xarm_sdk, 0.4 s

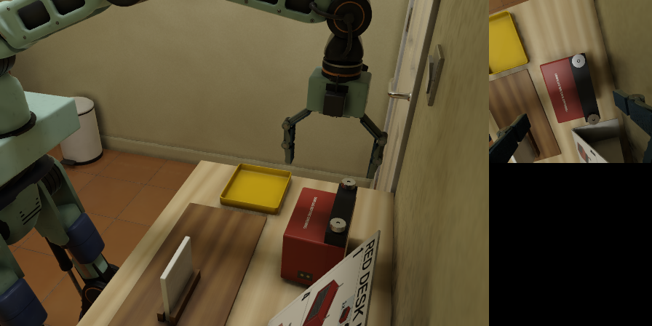R 704 76 230, 0 0 -100, 100 -5 0, 138. Base. Camera 745 -616 660, -24 81 -53, 96 29 0
arm.set_servo_cartesian([703.7, 75.8, 230.5, -180.0, 0.0, 87.1])
arm.set_gripper_position(850)
base.move(0.0, 0.0, 0.0)

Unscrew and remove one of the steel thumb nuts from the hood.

arm.set_servo_cartesian([703.4, 75.6, 214.3, -180.2, -0.1, 86.9])
base.move(-0.1, -0.1, 0.0)
